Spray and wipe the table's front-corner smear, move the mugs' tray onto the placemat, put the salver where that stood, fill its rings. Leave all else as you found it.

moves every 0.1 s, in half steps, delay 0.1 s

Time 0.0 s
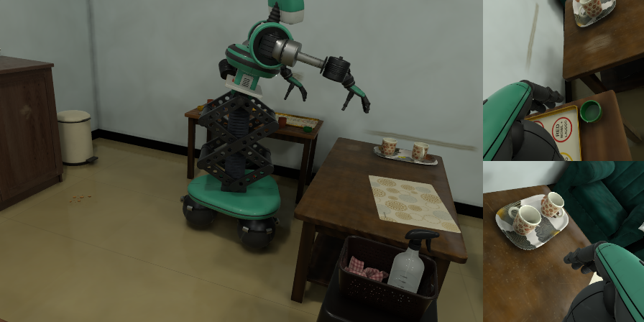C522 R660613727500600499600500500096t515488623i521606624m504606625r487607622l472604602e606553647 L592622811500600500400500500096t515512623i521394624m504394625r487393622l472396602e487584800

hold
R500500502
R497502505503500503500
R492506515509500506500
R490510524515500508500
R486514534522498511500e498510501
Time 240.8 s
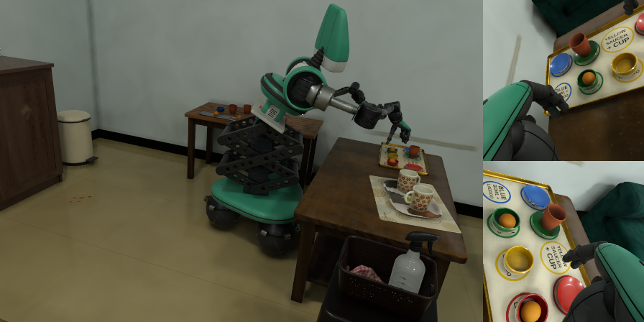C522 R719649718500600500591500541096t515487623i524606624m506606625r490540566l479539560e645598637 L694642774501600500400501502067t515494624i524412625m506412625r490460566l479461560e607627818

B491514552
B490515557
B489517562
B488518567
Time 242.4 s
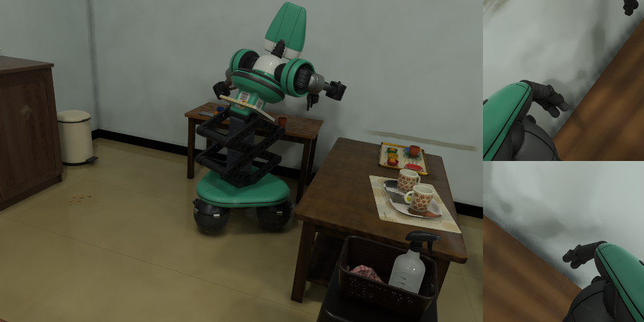C522 R630649873500600500528500596096t515487623i524606624m506606625r490540566l479539560e641598766 L571642890501600500433501425067t515494624i524412625m506412625r490460566l479461560e478627853

B487519570
L500498498 B488518566
B489516561
B490515556
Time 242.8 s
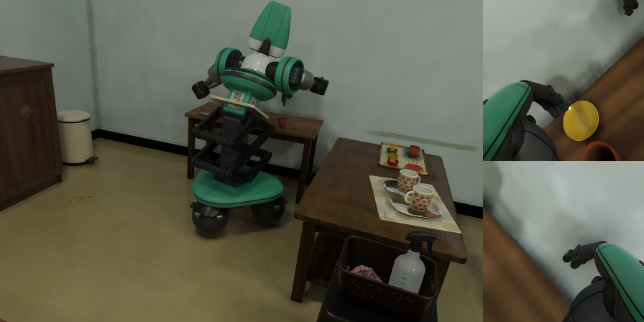C522 R584649898500600500505500600096t515487623i524606624m506606625r490540566l479539560e623598794 L522642900501600500453501412067t515494624i524412625m506412625r490460566l479461560e445627843

R500498498 B491514550
B493512544
B494510537
B495508530
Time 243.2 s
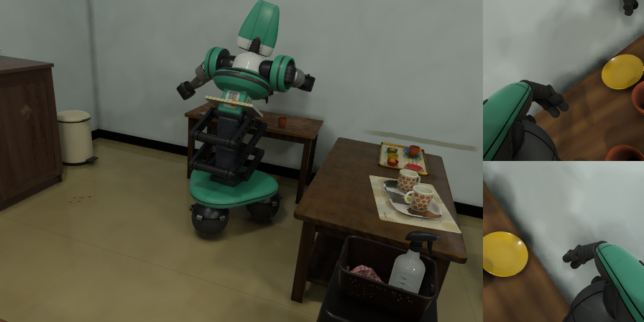C522 R554649907500600500490500599096t515487623i524606624m506606625r490540566l479539560e607598811 L492642900501600501467501406067t515494624i524412625m506412625r490460566l479461560e423627832

B496506523
B497504516
B499503508
hold
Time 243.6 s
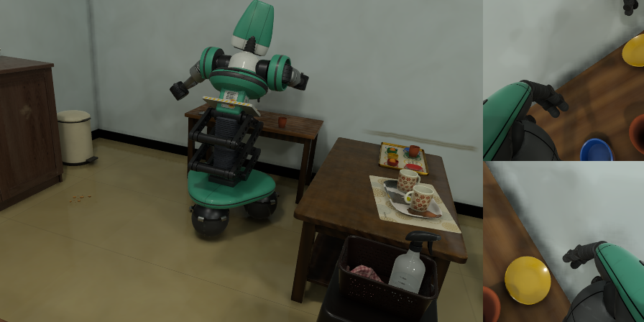C522 R540649910500600500484500599096t515487623i524606624m506606625r490540566l479539560e598598819 L480642899500600501473501404067t515494624i524412625m506412625r490460566l479461560e413627825

hold
hold
hold
hold
hold
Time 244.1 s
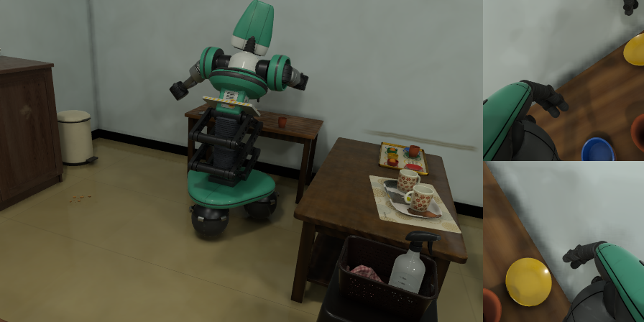C522 R540649910500600500484500599096t515487623i524606624m506606625r490540566l479539560e598598819 L480642899500600501473501404067t515494624i524412625m506412625r490460566l479461560e413627825

R487504513
R471512526
R463530535500498500500
R463548535
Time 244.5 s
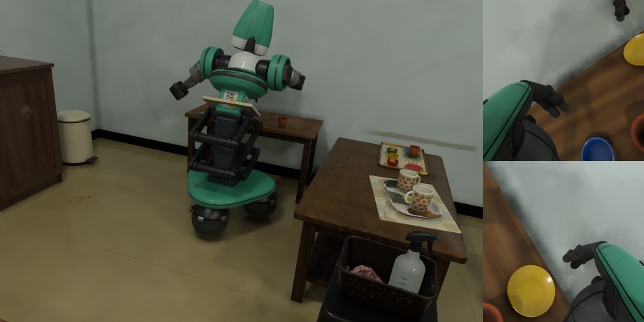C522 R536651914500600500483500599096t515487623i524606624m506606625r490540566l479539560e593598821 L480642899500600501473501404067t515494624i524412625m506412625r490460566l479461560e413627825

R477566521
R492574508t500502501i500498501m500498500
R500560500i500496502
R500540498t500503501i500495502m500498500
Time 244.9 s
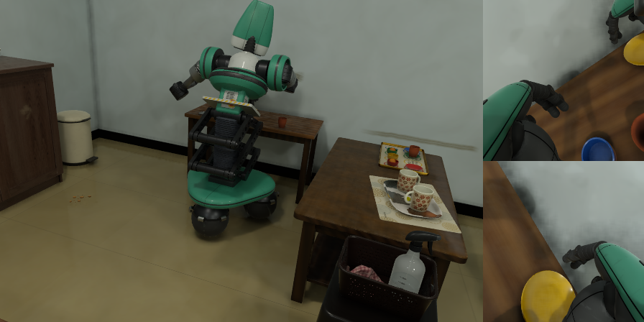C522 R532666918500600499483501598096t515488623i524605624m506605625r490540566l479539560e583603823 L480642899500600501473501404067t515494624i524412625m506412625r490460566l479461560e413627825

R500524500t500503501
R500518500t500507502i500496501m500497501r500500498l500500499e496502501
R500510500t499502501i500500499m500499500r499500500l501500500e500498502
Rt499505501i500501500m500498500r500500499l500500499e500498500
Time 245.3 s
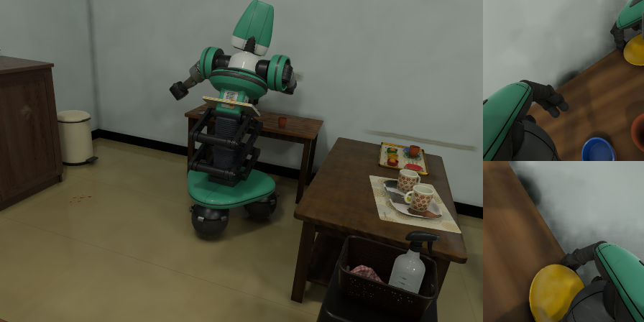C522 R532671918500600500483500598093t516493625i524600626m506603626r490540565l478539559e581606823 L480642899500600501473501404067t515494624i524412625m506412625r490460566l479461560e413627825

Rt500506501i500500501m500496500r500500497l501500498
Rt500507501i500498501
Rr500500497l501500497
Rr500500497
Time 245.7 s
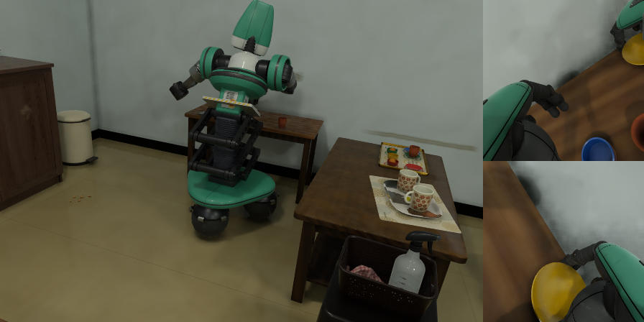C522 R532671918500600501483499598088t515498625i524600626m506602625r490540563l479539557e581605823 L480642899500600501473501404067t515494624i524412625m506412625r490460566l479461560e413627825

Ri500499500m500496500l500500498
Rr500501497l500500498
Ri500498500l500501498
Rt500504501
Rr500501499l500501499
R500500498t501505501l500501499
R500496498
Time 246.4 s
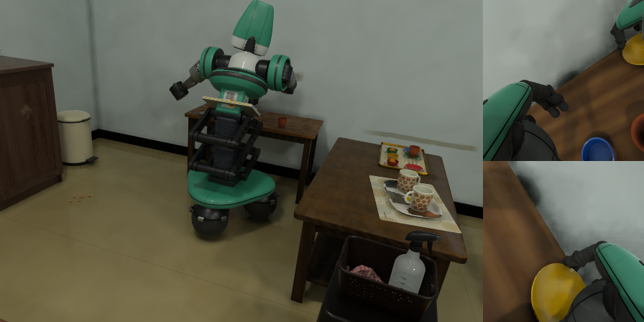C522 R532671918500600501483499598086t515498625i524598627m506598625r490541558l479540553e581605823 L480642899500600501473501404067t515494624i524412625m506412625r490460566l479461560e413627825

Rm500499501r499501499
hold
hold
R500474500
R502446499
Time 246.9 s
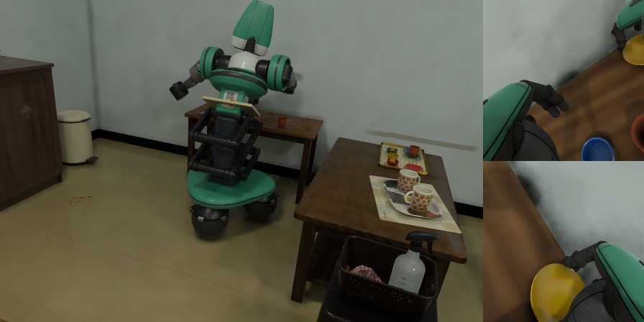C522 R532670918500600500483500598085t515498625i524598627m506597626r490542558l478541553e581605823 L480642899500600501473501404067t515494624i524412625m506412625r490460566l479461560e413627825

R516422493500504500500
R532414487500510500500
R559440475500514500500e566474481
R584472464500516500500e580486467
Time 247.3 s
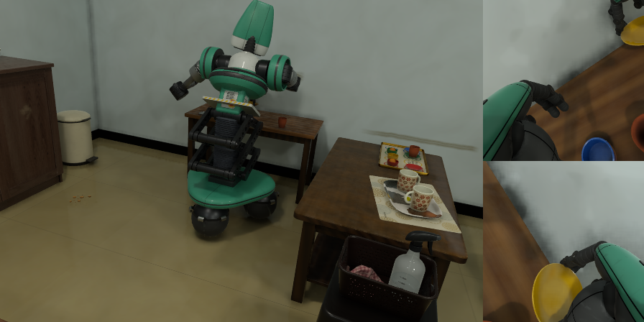C522 R536656916500600500486500599085t515498625i524597627m506597626r490542558l478541553e588600822 L480642899500600501473501404067t515494624i524412625m506412625r490460566l479461560e413627825

R598492459498516500500e580498457
R598498459498516501500e573502451
R598500459500516502500e568500448
R598500457500516500500i500501500e564496445
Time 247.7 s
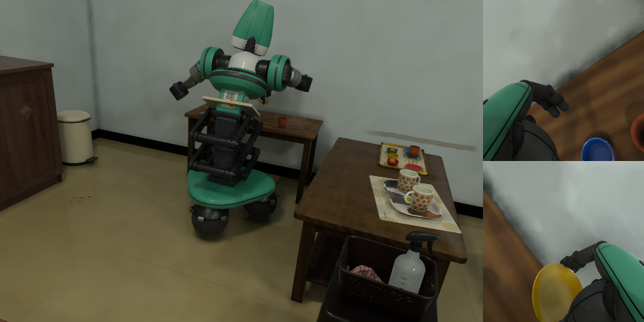C522 R555652908500600500498500600085t515498625i524597627m506597626r490542558l478541553e605599814 L480642899500600501473501404067t515494624i524412625m506412625r490460566l479461560e413627825

R598500457498518500500e558496446
R598500459498518500500e552496444
R598500459498516500500i500499500e549494442
R596498459500516500500t500503500e543490440
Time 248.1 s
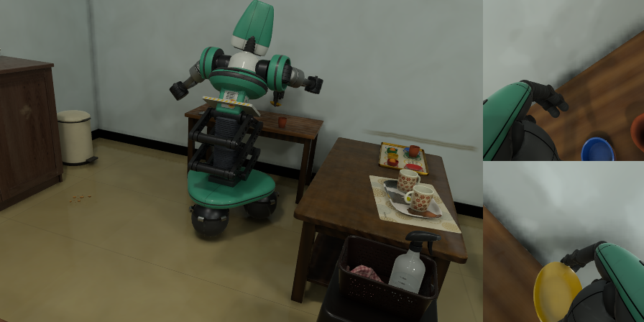C522 R577652899500600500511500599085t515499626i524599626m506598626r490542558l478541553e618598801 L480642899500600501473501404067t515494624i524412625m506412625r490460566l479461560e413627825

R596498459500516500500m500498500e538490441
R598498459498516500500e534490442
R596502459498516500500i500498500e530490443
R595500461500516500500t499503500e528488443
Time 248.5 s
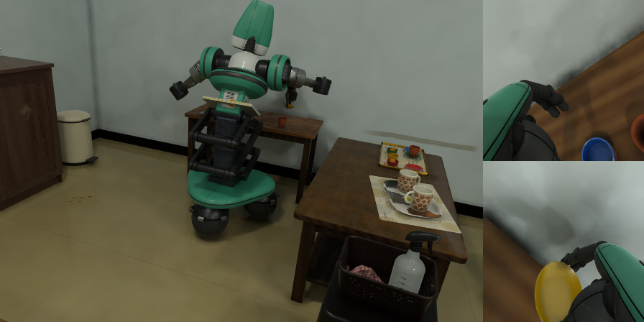C522 R598652890500600500523500597084t516500625i524599626m506598626r490542558l478541553e627596788 L480642899500600501473501404067t515494624i524412625m506412625r490460566l479461560e413627825

R596498459500516500500t499504500m500498500e523488446
R598498459500516500500m500497500e519488447
R598498459500516500500i500498500e516486450
R596500459498516500500t500504500i500497500e513486454
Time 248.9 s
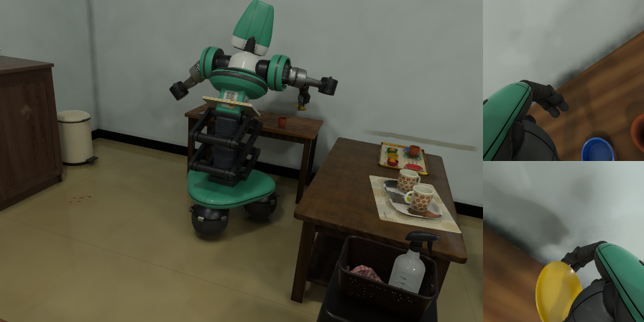C522 R619652881500600500535500594083t515500625i524598626m506598626r490542558l478541553e632593775 L480642899500600501473501404067t515494624i524412625m506412625r490460566l479461560e413627825

R596500459498516500500m500496500e510488457
R598498459500516498500t501505501e510488459
R596498459500516498500t501506501i500497501m500496500e507490463
R595498461500516500500e504490466
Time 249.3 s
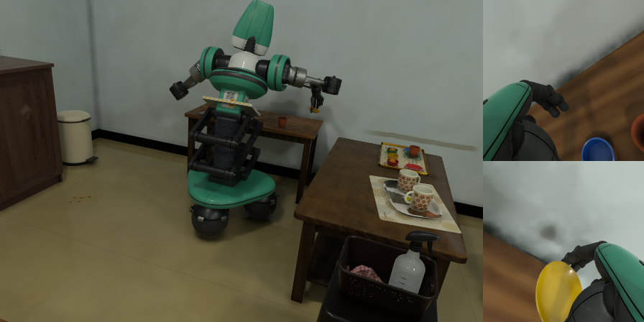C522 R638652873500600500545500589082t515500625i524597626m506597626r490542558l478541553e635591766 L480642899500600501473501404067t515494624i524412625m506412625r490460566l479461560e413627825

R595498461500516500500t500506500i499497500e502490474
R596500457500516500500e503492478
R598500459500516500500
R597500461500516500500
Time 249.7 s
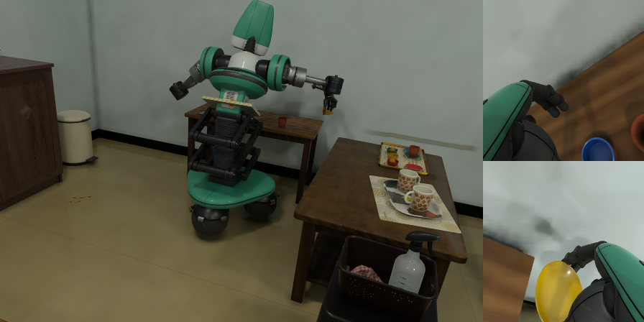C522 R662652863500600500557500582081t515501625i523597626m506596626r490542558l478541553e636589760 L480642899500600501473501404067t515494624i524412625m506412625r490460566l479461560e413627825

R596498459500518498500
R596498457500518498500
R596498459500516500500
R591504462500514500500
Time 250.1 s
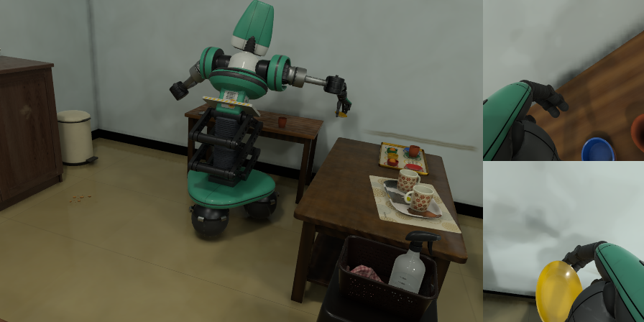C522 R683652854500600500567500574081t515501625i523597625m506596626r490542558l478541553e636589758 L480642899500600501473501404067t515494624i524412625m506412625r490460566l479461560e413627825

R573514470500514498500
R550522479500510498500
R525516489500506498500
hold
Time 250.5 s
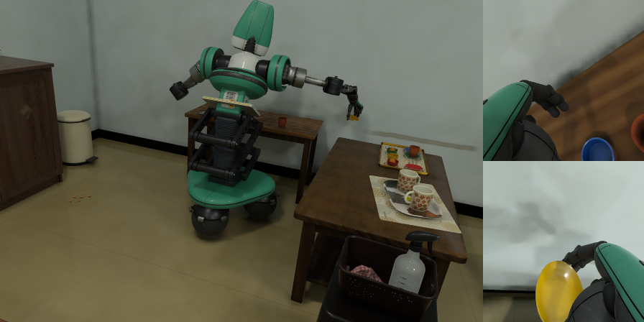C522 R699655847500600500574500568081t515501625i523597625m506596626r490542558l478541553e635591761 L480642899500600501473501404067t515494624i524412625m506412625r490460566l479461560e413627825

hold
hold
hold
B498494493
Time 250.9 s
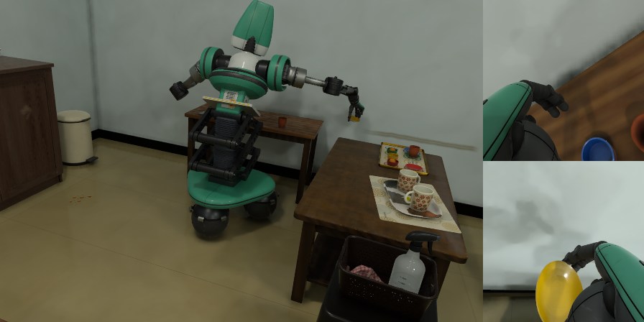C522 R700656847500600500575500567081t515501625i523597625m506596626r490542558l478541553e635591761 L480642899500600501473501404067t515494624i524412625m506412625r490460566l479461560e413627825

Rt499506501i501497501 B494484481
B489472467
B485463456
B482456447
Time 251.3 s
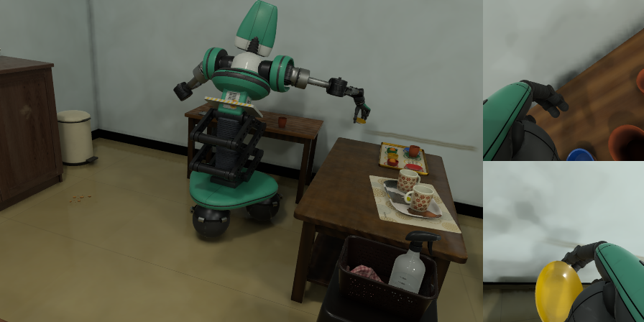C522 R707656836501600500577500564081t515501625i524597626m506596626r490542558l478541553e641591749 L489642897501600500469500405067t515494624i524412625m506412625r490460566l479461560e422627825

B480452442
B479451441
B480452442
B482456446
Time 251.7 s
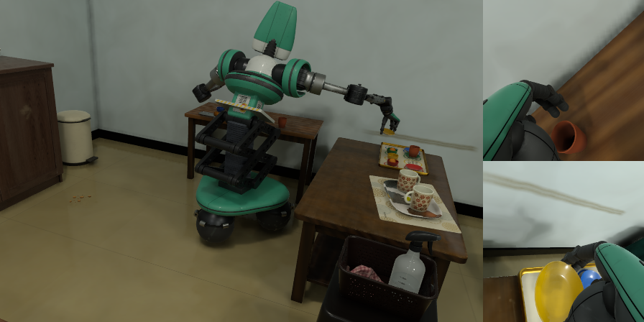C522 R738656777500600500588500548081t514501625i524597626m506596626r490542558l478541553e655591709 L535642878500600500452500412067t515494624i524412625m506412625r490460566l479461560e453627821

B485463454
B488471465
B493481477
B497492490
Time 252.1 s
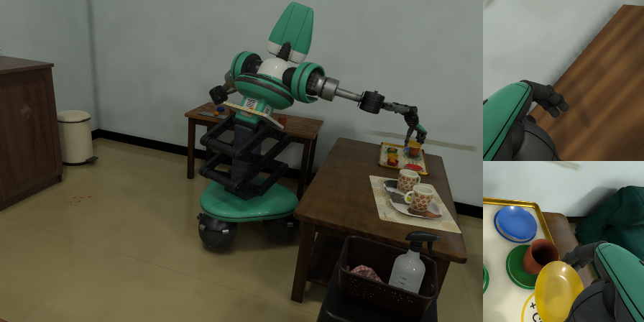C522 R753656730500600501594500535081t514501625i524597626m506596626r490542558l478541553e661591674 L566641858500600501440501420067t515494624i524412625m506412625r490460566l479461560e477627814

Rt501506501i499497501
hold
hold
hold
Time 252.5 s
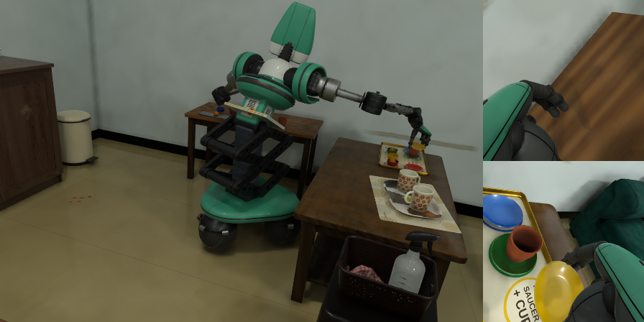C522 R754656724500600500594500534081t515501625i524597626m506596626r490542558l478541553e662591670 L569642856500600500439501421067t515494624i524412625m506412625r490460566l479461560e479627813

hold
hold
hold
R501520504
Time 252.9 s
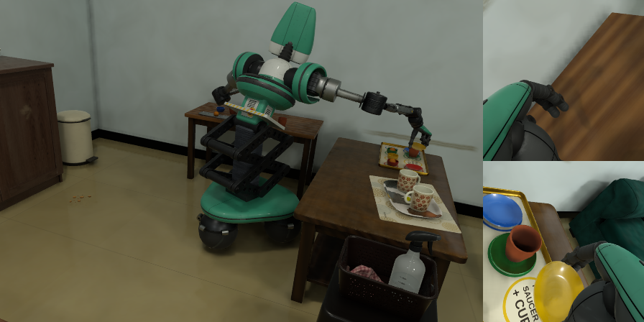C522 R754656724500600500594500534081t515501625i524597626m506596626r490542558l478541553e662591670 L569642856500600500439501421067t515494624i524412625m506412625r490460566l479461560e479627813

R503544507
R503570507500498502500
R501582502
R500572500
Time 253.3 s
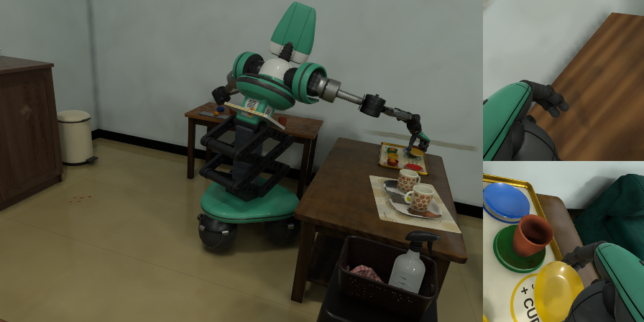C522 R754668725499600500594501535081t515501625i524597626m506596626r490542558l478541553e662595674 L569642856500600500439501421067t515494624i524412625m506412625r490460566l479461560e479627812

R500550500
R498532500
R498520500t501504500i499497500m500498500
R500510500t500501500i500499500m500499500
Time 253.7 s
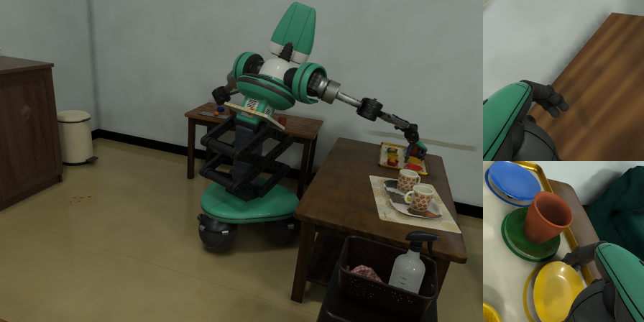C522 R754678725499600500594501535081t515501625i524597626m506596626r490542558l478541553e662600679 L569642856500600500439501421067t515494624i524412625m506412625r490460566l479461560e479627813

Rt500499500i500501500m500501500
Rt500499500i500502500m500503500
Rt500499500i500502500m500504500
R500502500t500498500i500502500m500504500
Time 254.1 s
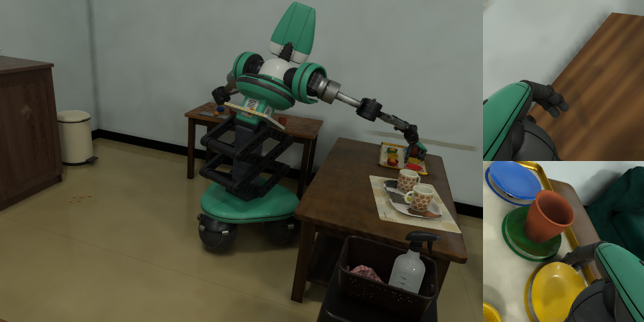C522 R754679725500600500594500535083t515498625i524598626m506595625r490542558l478541553e662601680 L569642856500600500439501421067t515494624i524412625m506412625r490460566l479461560e479627812

Rm500504501
Ri500499501m500504501
Rm500504501
Rm500504500
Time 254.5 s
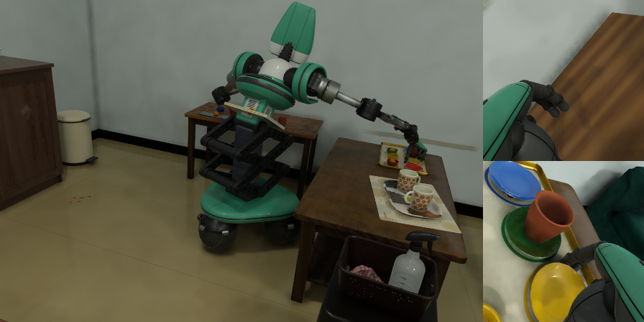C522 R755679726500600500594500534088t515496625i524600626m506598626r490542558l478541553e662601680 L569642856501600500439501421067t515494624i524412625m506412625r490460566l479461560e479627812

Rt500499500i500501500m500505500
Rm500505500
R500500500m500505500
hold
hold
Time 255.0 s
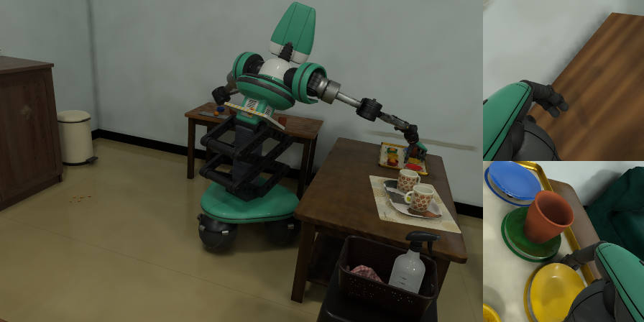C522 R755679726500600500594500534091t515495625i524600626m506603625r490542558l478541553e662601680 L569642856500600500439501421067t515494624i524412625m506412625r490460566l479461560e479627812

R500500500500500500500m501501501
Rm501500501
Rm500499501
R498498500t500497499i500502499m500500499r500498509l501498507 L504500501
R498478500i500503499m500498499 L524500504500504500500
R498450500500498500500t500502500i500502499m500499499 L548498507500508500500
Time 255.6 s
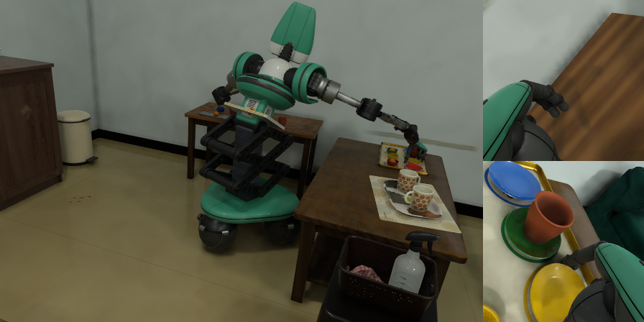C522 R755678726500600500594500535092t515494624i524599626m506604626r490540562l479539556e662601680 L570642856500600500438501421067t515494624i524412625m506412625r490460566l479461560e480627813

R493422503500490500500t500506500i500497499m500494500r500500502 L575498511500512500500
R486406507500484502500t500509500i500493499m500489500e499456459 L593498514500516500500
R476404515500480502500t500512500m500488500e497456458 L601498515502518500500
R462412524500478500500t500512500i500492499m500488500e494464457 L603500516502518499500
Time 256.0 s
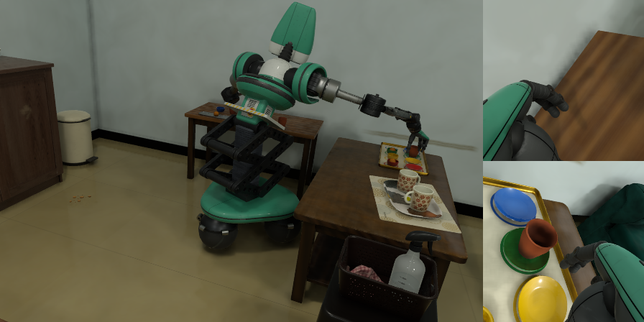C522 R753661727500600500591500542078t515501624i523593626m506595625r490540566l479539560e662594672 L587642859500600500430500428067t515494624i524412625m506412625r490460566l479461560e493628820

R440438535500478500500t500506500i500489500m500488500 L605500516500518498500
R424462546501478502500t500505500i500489500m500495500 L603498516500518498500t500501500i500499500m500499500
R414484550501478502500t500504500i500495500m500495500 L601504515500518498500
R412496553500480500500t500502500i500501500m500499500 L595514514500518498500t500503500i500497500m500497500
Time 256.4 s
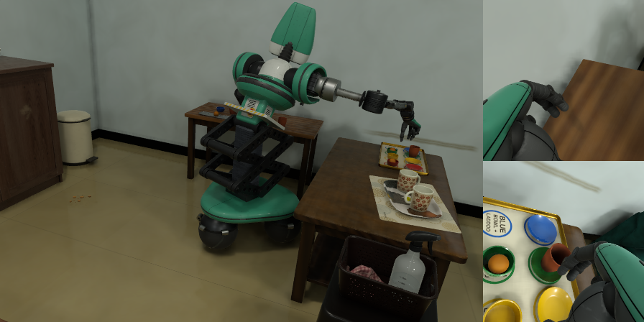C522 R739649735501600500583500556057t515510624i523582625m506584625r490540566l479539560e660588663 L610642862500600500421500438068t515495624i524412625m506412625r490460566l479461560e514627825

R410500553500482502500t500506500i500499500m500496500r500500498l500500498 L570530510502516499500t500506500i500494500m500494500
R412500553500480502500t500499500i500499500m500499500r501500500l500500501 L540540505502512499500t500505500i500495500m500495500
R412500553500480502500t500504500i500496500m500497500r500500499l500500499 L518528504
R412500553501482502500t500499500i500499500m500499500r500500501l500500501
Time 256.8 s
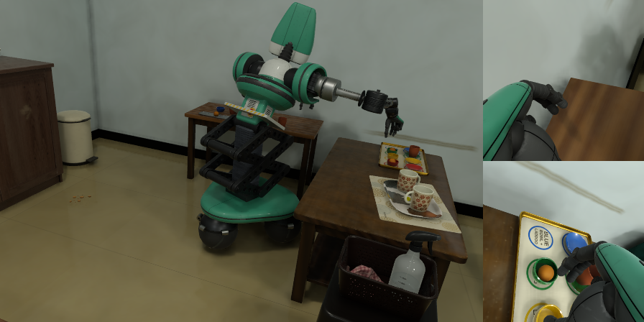C522 R720649747501600499573500568052t515514624i523581625m506581625r490540565l479539559e658587659 L623648864500600500415500447078t515500624i524406625m506407625r490460566l479461560e527626825

R412498553502482500500
R412498553500480500500m500501500e503496505 L498500500
R412500551500480502500
R412498553500482502500
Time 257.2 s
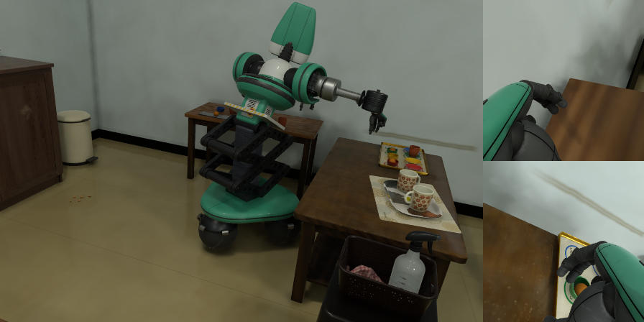C522 R700649759501600500563500578052t515514624i524580625m506580625r490540566l479539560e658587660 L624649864500600501415501447079t515500624i524406625m506406625r490460566l479461560e527626824

R410502553500482500500
R412500551500482500500
R412498551500480500500
R412498553500480500500
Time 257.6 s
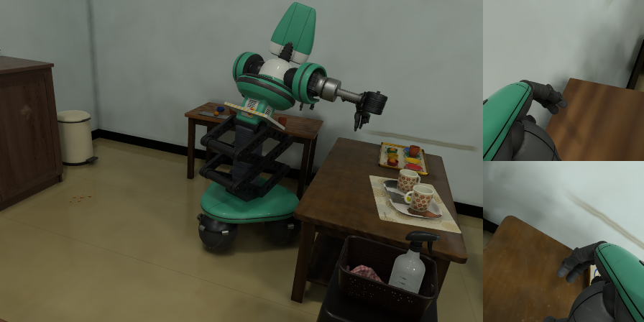C522 R681649770500600500552500586052t515513624i524580625m506581625r490540566l479539560e660589664 L624649864500600501415501447079t515500624i524406625m506406625r490460566l479461560e527626824

R412500553501482502500
R412500553501482502500e511516548
R412500551500480500500e511514552
R412498551500480500500
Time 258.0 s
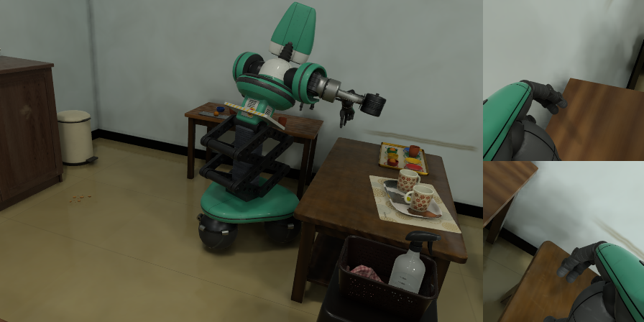C522 R664649780500600500541500591052t515513624i524580625m506581625r490540566l479539560e662594673 L624649864500600501415501447079t515500624i524406625m506406625r490460566l479461560e527626824

R414498552500482500500
R412498553500482500500
R412498553500482500500
R414500550500482500500e498516569
